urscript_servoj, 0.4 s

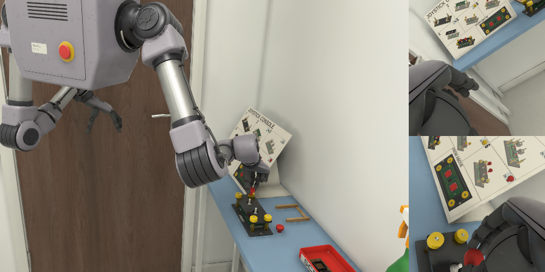R joints -27 31 110 12 -45 26, 353 -421 908, 2 -1 -100, 99 -14 2, 19, tips 14 29 124, 22 61 125, 5 63 125, -12 42 56, -28 39 51. L joints -17 -2 139 25 -94 -39, 320 190 1019, 0 0 -100, -70 72 0, 96, tips 15 12 123, 26 -105 124, 5 -106 125, -16 -106 122, -40 -102 103. Torso joints 615. Base. Camera -721 -684 1484, 87 37 -34, 41 -91 6
servoj([-0.4749, 0.5486, 1.9254, 0.2075, -0.7893, 0.4557]) # right
rq_move(205) # right
set_thumb([0.014, 0.029, 0.124]) # right
set_index([0.022, 0.061, 0.125]) # right
set_middle([0.005, 0.063, 0.125]) # right
set_ring([-0.012, 0.042, 0.056]) # right
set_little([-0.028, 0.039, 0.051]) # right
servoj([-0.3027, -0.0275, 2.4296, 0.4321, -1.6448, -0.6731]) # left
rq_move(0) # left
set_thumb([0.015, 0.012, 0.123]) # left
set_index([0.026, -0.105, 0.124]) # left
set_middle([0.005, -0.106, 0.125]) # left
set_ring([-0.016, -0.106, 0.122]) # left
set_little([-0.040, -0.102, 0.103]) # left
set_torso([0.615])
set_base([0.000, 0.000, 0.0000])

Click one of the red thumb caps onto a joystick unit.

servoj([-0.4684, 0.5423, 1.9163, 0.2110, -0.7867, 0.4456]) # right
rq_move(245) # right
set_thumb([0.018, 0.055, 0.115]) # right
set_index([0.021, 0.049, 0.121]) # right
set_middle([0.005, 0.051, 0.120]) # right
set_little([-0.027, 0.039, 0.051]) # right
